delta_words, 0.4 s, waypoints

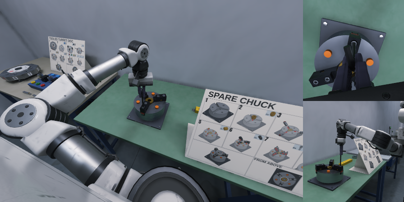R -51 357 417, 0 100 0, -100 0 -9, 8. Base. Camera 613, 0 70 72, 100 0 0

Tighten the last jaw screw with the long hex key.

R left 4 away 2 cw 54 close 8 B501500500
